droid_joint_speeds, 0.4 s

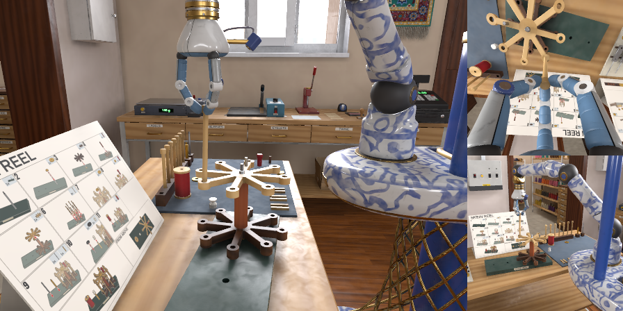R joints -45 36 -22 62 13 84 -39, 519 304 323, 0 0 -100, 41 91 0, 10, tips 0 -15 146, 13 7 146, -9 5 146. Torso joints 583. Base. Camera 419 904 405, 7 -96 -28, -100 -7 0

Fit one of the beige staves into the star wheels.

[0.00, 0.01, 0.01, 0.04, 0.00, -0.05, 0.00, 1.00, 0.000, 0.000, 0.000, 0.000, 0.000, 0.000, 0.000, 0.000, 0.000, 0.000, 0.000, 0.000, 0.000]
